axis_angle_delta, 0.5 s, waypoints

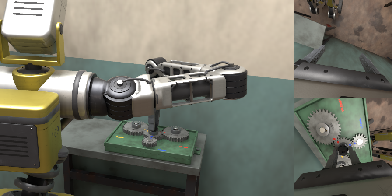R 330 -292 882, 0 0 -100, -96 27 0, 34. L 328 321 1156, 0 0 -100, 0 100 0, 110. Base. Camera -748 -353 1385, 93 8 -35, 9 -99 4

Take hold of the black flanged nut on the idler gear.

right position: 0.0 0.0 0.1; rotation: 0.00 0.00 1.00 55.0
left position: 0.0 0.0 0.0
base: 0.0 0.0 0.0
